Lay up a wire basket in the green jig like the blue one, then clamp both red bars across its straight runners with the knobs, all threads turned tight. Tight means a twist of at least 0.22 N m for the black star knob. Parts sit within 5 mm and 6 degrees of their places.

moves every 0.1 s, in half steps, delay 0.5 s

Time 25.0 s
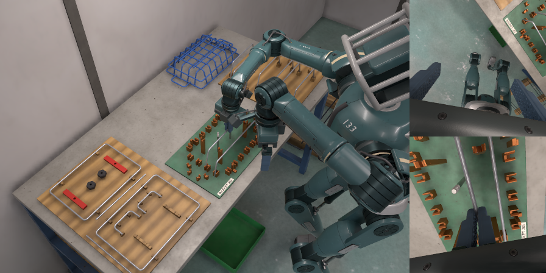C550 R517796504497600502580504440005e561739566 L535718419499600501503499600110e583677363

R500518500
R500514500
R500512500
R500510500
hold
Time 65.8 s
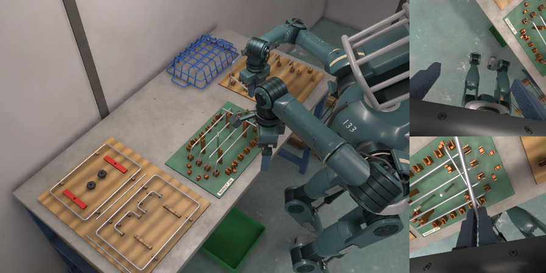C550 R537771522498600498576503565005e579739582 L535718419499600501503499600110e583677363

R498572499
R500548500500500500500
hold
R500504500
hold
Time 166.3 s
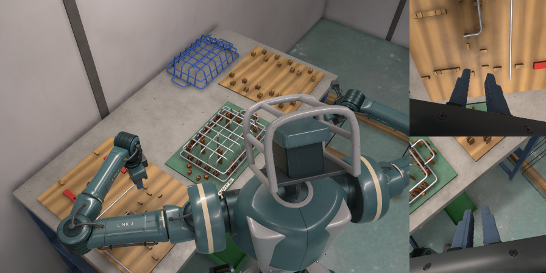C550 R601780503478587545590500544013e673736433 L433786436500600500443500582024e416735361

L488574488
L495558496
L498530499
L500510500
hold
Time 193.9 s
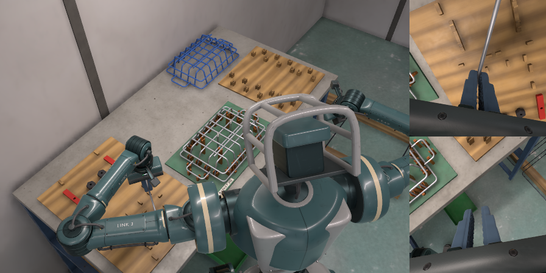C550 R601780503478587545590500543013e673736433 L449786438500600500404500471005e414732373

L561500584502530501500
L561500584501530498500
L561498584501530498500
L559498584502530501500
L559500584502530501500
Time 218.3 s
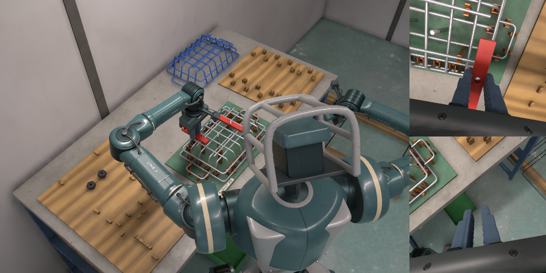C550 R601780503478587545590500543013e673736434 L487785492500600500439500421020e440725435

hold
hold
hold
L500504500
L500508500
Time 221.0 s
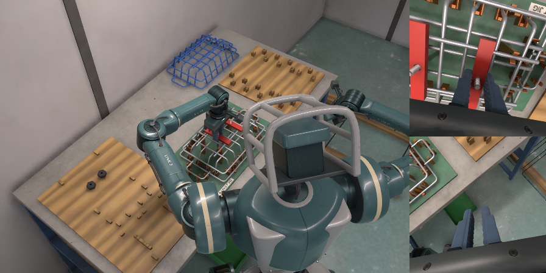C550 R601780503478587545590500544013e673736433 L505798500500600500440500420020e455732446

hold
hold
hold
hold
hold
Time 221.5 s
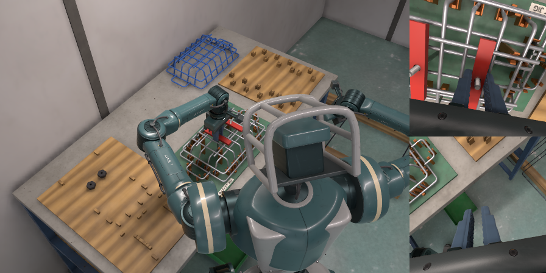C550 R601780503478587545590500544013e673736433 L505798500500600501440500420021e455732446

L500496500
L496476498
L488454497
L463444490502496501500
L435446484500494500500
L411462478500494500500e437476454
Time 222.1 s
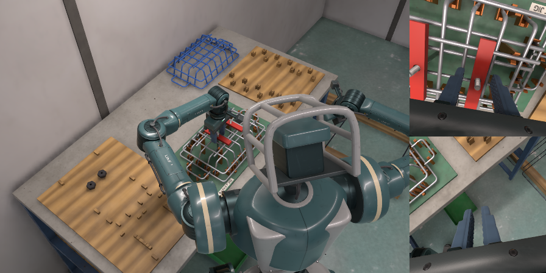C550 R601780503478587545590500544013e673736433 L505799500500600500440500420042e455732446

L400482473500494500500e432486445
L396494473500494500500e434496442
L396500473498494499500e442500443
L396500473500494500500
L396500473500492500500
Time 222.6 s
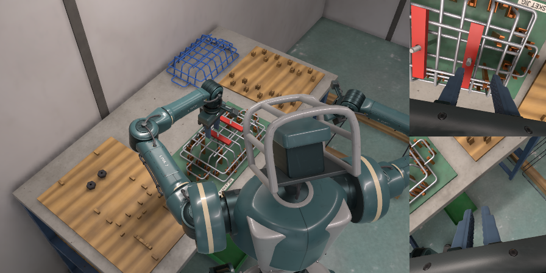C550 R601780503478587545590500544013e673736433 L495787497500600501442501419042e445725439

L396500473499492502500
L395500475499494502500
L397500475500494500500
L398500474500494500500
L396502473500494500500
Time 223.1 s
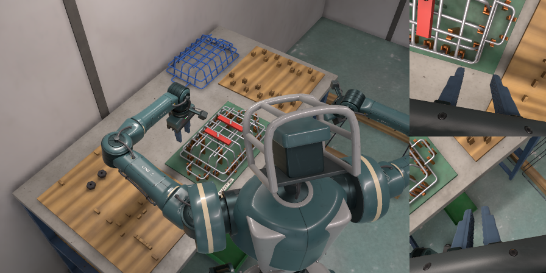C550 R601780503478587545590500544013e673736433 L467785490500600502447501415042e429725423

L396500473500494500500
L396500473499492502500
L396500473499492502500
L397504475500494500500e491502476
L400512474500494500500e494500480
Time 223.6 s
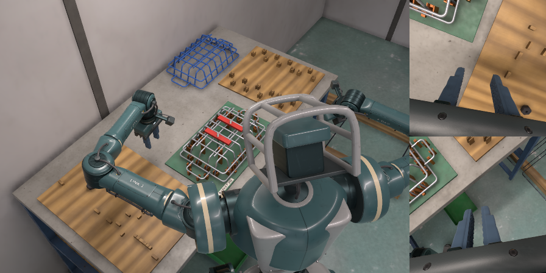C550 R601780503478587545590500544013e673736433 L440785483500600501452501412042e421728408

L405530477499494502500
L415550479499494502500
L435574484500494500500
L457586489500494500500
L478578495
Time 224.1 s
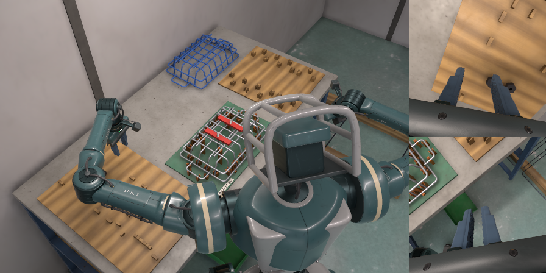C550 R601780503478587545590500544013e673736433 L414786476500600501457501410042e418729401

L492560499
L500532500
L500510500
hold
hold
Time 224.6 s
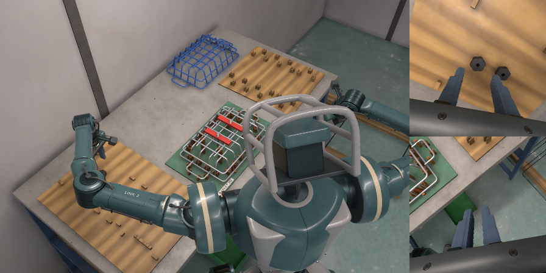C550 R601780503478587545590500544013e673736433 L394801471501600500462501407042e417734401

L500500500500500500510
hold
hold
hold
L502506501
L501520503
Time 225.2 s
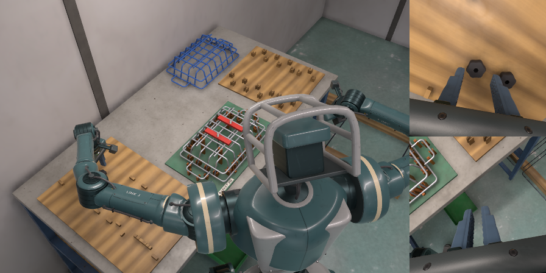C550 R601780503478587545590500544013e673736433 L393809471500600501462500407042e418736402

L501530503
L501530503502502501500
L502526501
L500522500
L500520500
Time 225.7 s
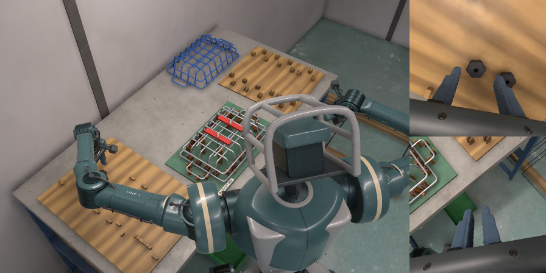C550 R601780503478587545590500544013e673736433 L393810471500600501462501407052e418737402

L499516502
L500512500
hold
hold
hold
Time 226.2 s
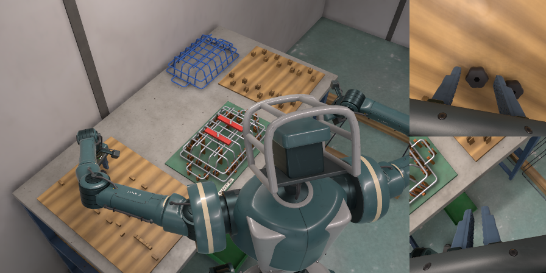C550 R601780503478587545590500544013e673736433 L394817471500600501462501408052e419740404

L500500500500500500460
L500500500500500500460
L500500500500500500460
L500500500500500500460
hold
hold
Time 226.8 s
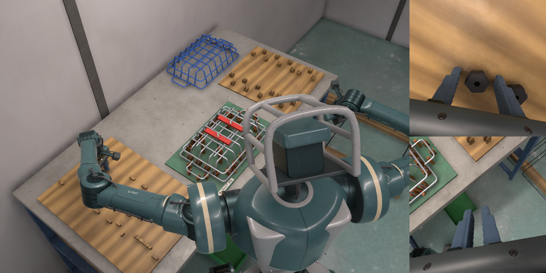C550 R601780503478587545590500544013e673736433 L394819471500600501462501408051e419740404

L500490500
L500474500
L500452500
L500434500
L500416500
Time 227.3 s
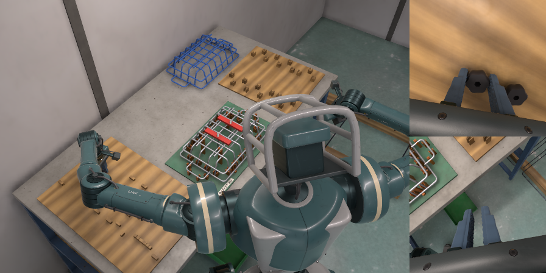C550 R601780503478587545590500544013e673736433 L394819471500600501462501408032e419740404

Re500502500 L500404500e495464487
L514404504498498499500e499462493
L534412511498494499500
L559434520500492500500
L579460529500490500500
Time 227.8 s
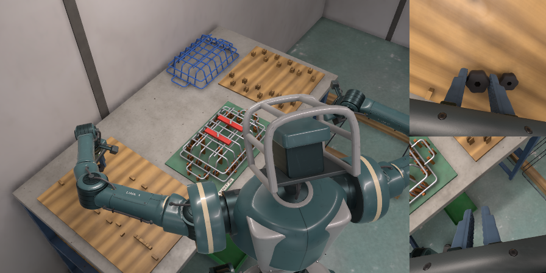C550 R601780503478587545590500544013e673736433 L394808471500600502462501408032e418737402

L593480533499488497500
L597492537501488498500
L598498536500488500500
L598500536500488500500
L598500536501488498500
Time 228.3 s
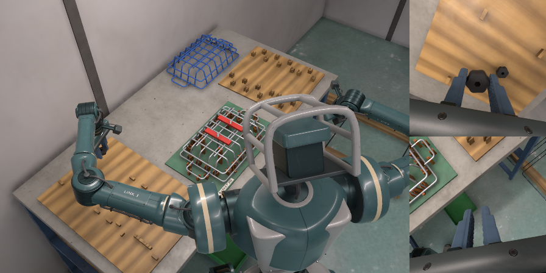C550 R601780503478587545590500544013e673737433 L405785475500600501467501406032e418728401

L595502537501488498500e523490550
L596502535500490500500e527490552
L598498536500490500500e533488554
L596500535500488500500
L595498537500488500500
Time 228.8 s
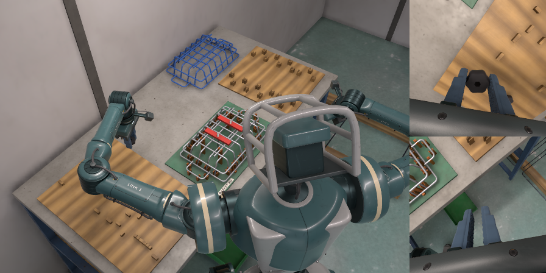C550 R601780503478587545590500543013e673737434 L431784485500600501478501402032e421727410

L598498536501488498500
L596500535501488498500
L596500535500488500500
L597500537500488500500
L597500537500490500500
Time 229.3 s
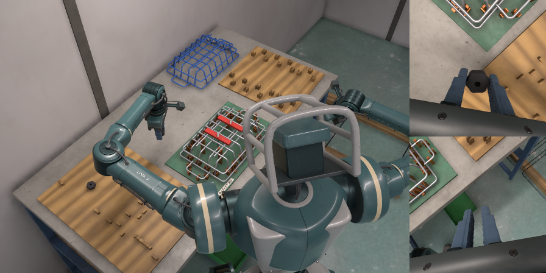C550 R601780503478587545590500543013e673737434 L457784495499600501488501401032e431725425

L596500535501490498500
L596498535501488498500
L596500535500488500500
L596502535502488501500
L594506534502490501500
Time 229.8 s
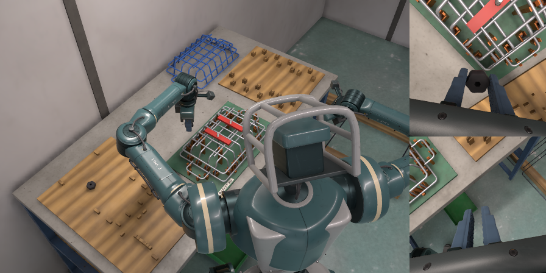C550 R601780503478587545590500543013e673737434 L483784504500600501499501400032e446725440

L579512529500492500500
L558520522501494498500
L534520513503496499500
L515510507
L504500502500498500500
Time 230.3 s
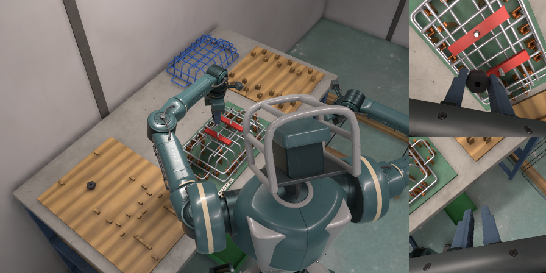C550 R601780503478587545590500543013e673737434 L507784513499600501509501400032e463725449

hold
hold
L500506500
L500512500497502501500
L500514500
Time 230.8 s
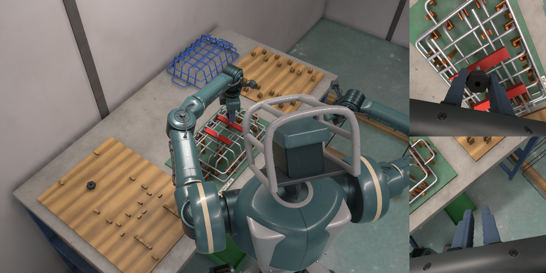C550 R601780503478587545590500544013e673737434 L518788517500600502513502401032e477729454

L500510500500500500500
L500510500
L498512499
L500514500
L500512500
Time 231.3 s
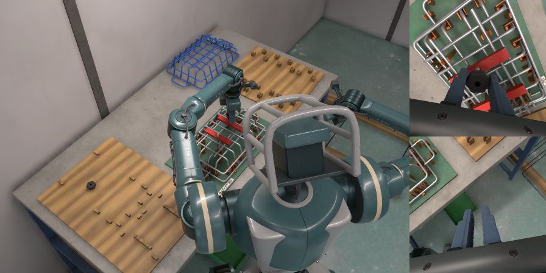C550 R601780503478587545590500544013e673737433 L518789517499600500513500401032e478729454

L500510500
L500508500
L500506500
hold
hold
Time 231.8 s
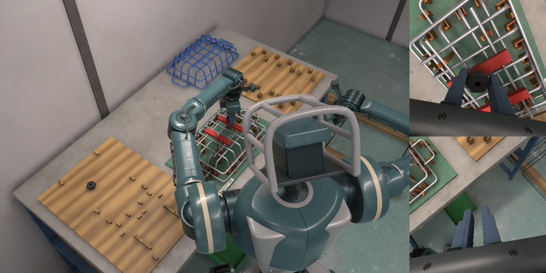C550 R601780503478587545590500543013e673737433 L518793517500600501513501401032e478731454

hold
L500502500500508500500
L500502500500544500500
L500502500500586500500
L498502499500606500500
L498502499500610500500
L498502499499608502500
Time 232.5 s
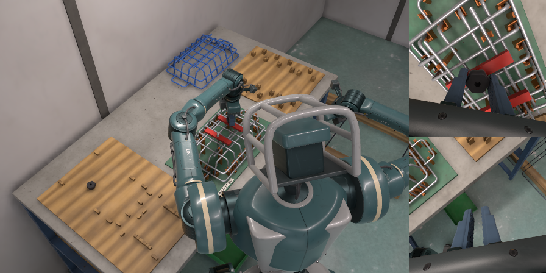C550 R601780503478587545590500544013e673737433 L518794517499600501513501401032e478732454

L498502499499610502500
L498502499500610500500
L498502499499610502500
L498502499499610502500
L498502499499610502500
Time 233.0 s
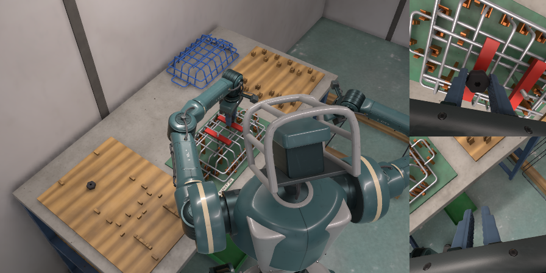C550 R601780503478587545590500544013e673737433 L518794517500600501436500423032e478732454

L498502499499608502500
L497502501499608502500
L497502501499610502500
L499502502499610502500
L499502502499610502500
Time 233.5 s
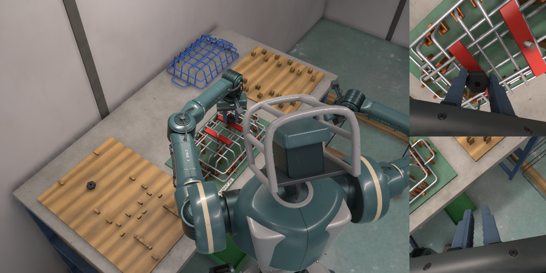C550 R601780503478587545590500544013e673737433 L518794517500600501400500503032e477733454

L499502502500610500500
L499502502500610500500
L499500502500610500500
L499500502500610500500
L499500502500610500500
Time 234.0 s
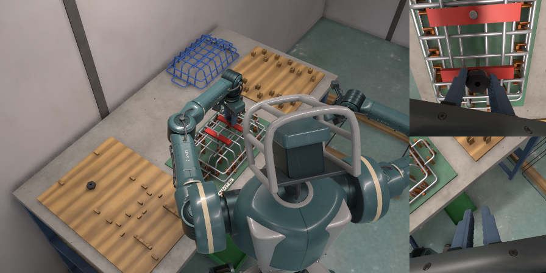C550 R601780503478587545590500544013e673737433 L518794517500600500458499591032e478734454

L500500500500610500500
L500500500500610500500
L500500500500608500500
L500500500500608500500
L500500500500610500500
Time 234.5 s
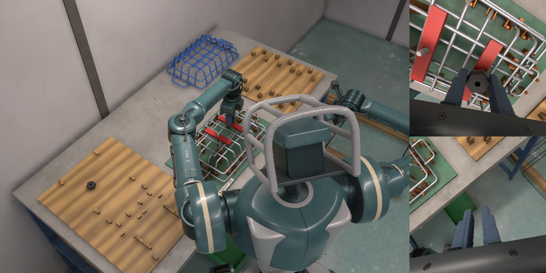C550 R601780503478587545590500544013e673737433 L518794517500600500555500583032e478735454

L500500500500604500500
L500500500500566500500
hold
hold
hold
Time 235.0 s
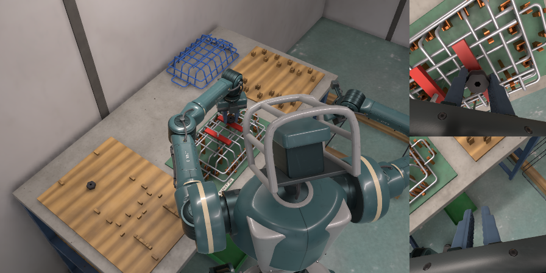C550 R601780503478587545590500544013e673737433 L518794517500600500600500498032e478735454

L500500500500500500510
L500500500500500500509
hold
hold
L500500500500476500500
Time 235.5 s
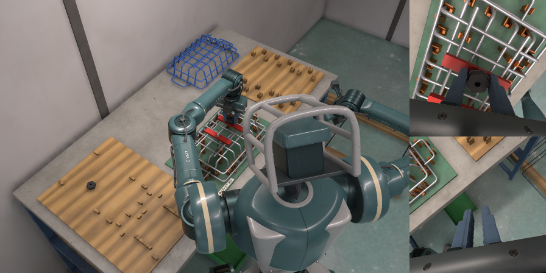C550 R601780503478587545590500544013e673737433 L518794517500600500591500460032e478735454

L500500500500432500500
L500500500500400500500
L500500500500390500500
L498500499500390500500
L498500499500390500500e499490502
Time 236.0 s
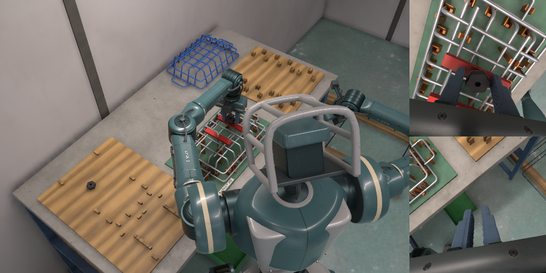C550 R601780503478587545590500544013e673737433 L518794517500600500592500461041e478735454

L498500499500388500500
L500500500500388500500
L500500500500388500500
L500500500500390500500
L500500500500390500500
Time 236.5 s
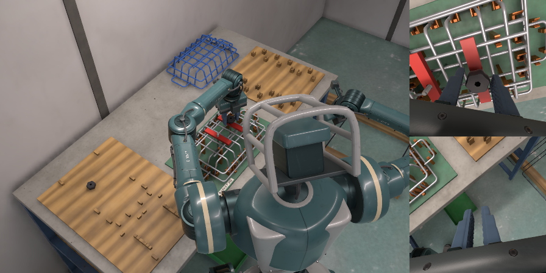C550 R601780503478587545590500544013e673737433 L518794517500600500581500558041e478734454

L501500498502388501500
L501500498502388501500
L498500499500388500500
L500500500500388500500
L501500498500390500500
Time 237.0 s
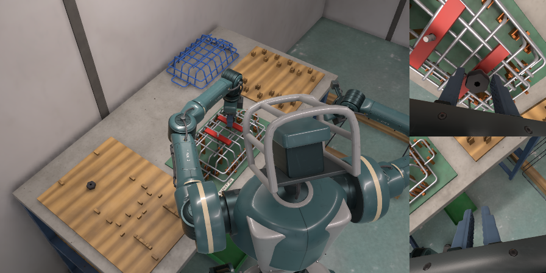C550 R601780503478587545590500544013e673737433 L518794517500600500492500600041e478734454

L503500499500390500500
L500500500500390500500
L502500501500388500500
L500500500500388500500
L500500500502388501500
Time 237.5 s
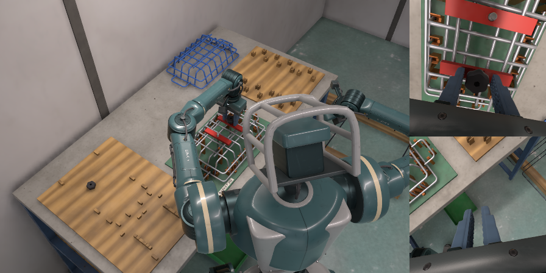C550 R601780503478587545590500544013e673737433 L518794517499600501415499553041e478733454

L500500500502390501500
L501500503500390500500
L501500503500388500500
L500500500500388500500
L500500500500390500500
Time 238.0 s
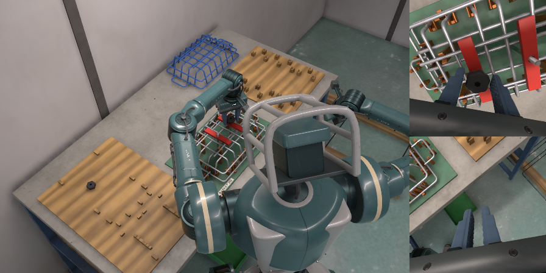C550 R601780503478587545590500544013e673737433 L518794517499600500416500446041e478733454

L500500500500390500500
L502500501500388500500
L500500500500412500500
L500500500500458500500
hold
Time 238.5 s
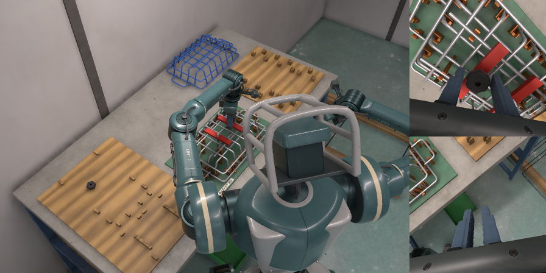C550 R601780503478587545590500544013e673737433 L518794517499600500492500400041e478732454

L500500500500500500500
hold
L500500500500500500460
hold
hold
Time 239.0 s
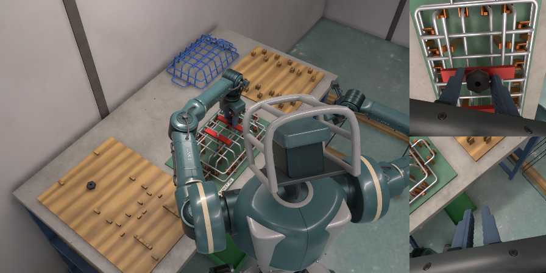C550 R601780503478587545590500544013e673737433 L518794517499600500559500419041e479732454

hold
hold
hold
L500500500500524500500
L500500500500568500500
L500500500500600500500
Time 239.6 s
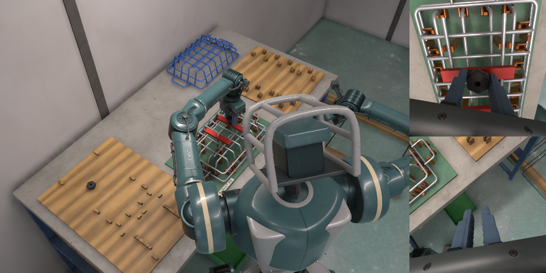C550 R601780503478587545590500544013e673737433 L518794517499600500559500419032e479732454

L500500500500610500500
L500500500500610500500
L500500500500610500500
L500500500500612500500
L500500500500612500500
L498500499500612500500
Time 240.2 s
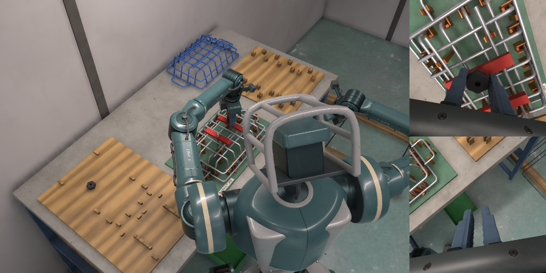C550 R601780503478587545590500544013e673737433 L518794517499600500510500401032e479732454

L498500499500610500500
L500500500500610500500
L500500500499612502500
L500500500499612502500
L499500502500612500500
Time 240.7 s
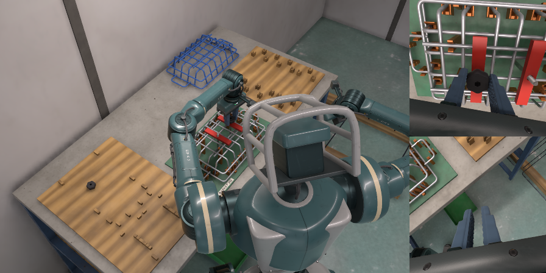C550 R601780503478587545590500544013e673737433 L518794517500600501414500449032e478733454

L499500502500612500500
L499500502499610502500
L499500502499610502500
L499500502500612500500
L499500502500612500500
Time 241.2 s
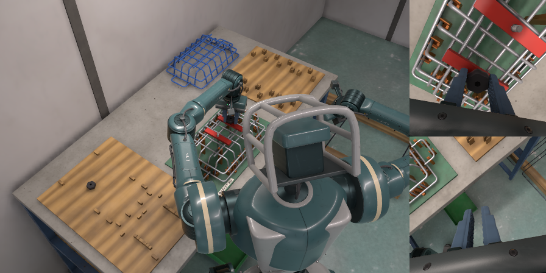C550 R601780503478587545590500544013e673737433 L518794517500600501412499547032e477734454

L499500502500612500500
L499498502500612500500
L499498502500610500500
L500498500500610500500
L500498500500612500500
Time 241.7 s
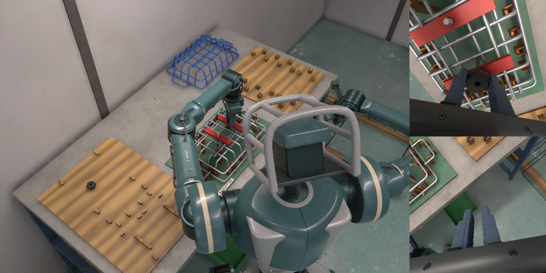C550 R601780503478587545590500543013e673737433 L518794517500600501494499600032e478734454

L500498500499612502500
L500498500499612502500
L500498500500612500500
L500498500500612500500
L500498500499586502500
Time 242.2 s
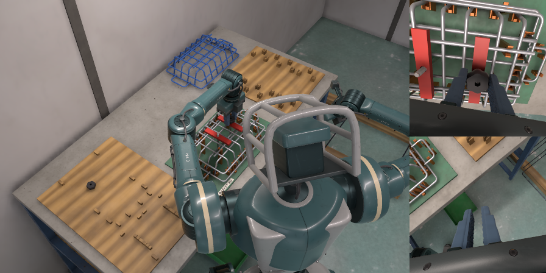C550 R601780503478587545590500543013e673737433 L518794517500600501582500557032e478735454

L500498500500542500500
hold
hold
hold
hold
